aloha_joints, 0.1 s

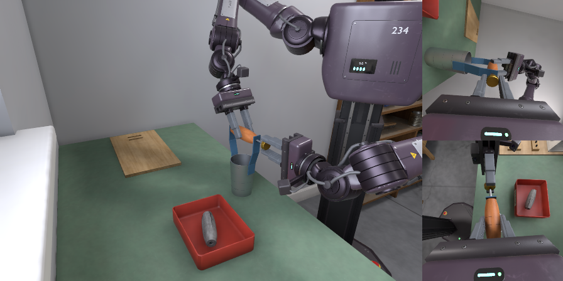R joints 23 125 -46 136 -22 24 -111, 353 -305 974, 30 47 -83, 85 -52 1, 33. L joints 55 -1 -66 54 -66 47 110, 401 -227 971, -53 -85 0, 8 -5 100, 26. Torso joints 717. Base. Camera 1036 -80 1268, -82 -40 -41, -43 90 -1
[0.969, -0.011, -1.146, 0.940, -1.150, 0.822, 1.920, 0.24, 0.397, 2.188, -0.800, 2.376, -0.389, 0.422, -1.931, 0.30, 0.717, 0.000, 0.000, 0.000]

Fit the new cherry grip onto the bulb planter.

[0.947, -0.028, -1.132, 0.954, -1.132, 0.791, 1.931, 0.00, 0.395, 2.186, -0.795, 2.377, -0.393, 0.416, -1.927, 0.00, 0.717, 0.000, 0.000, 0.000]
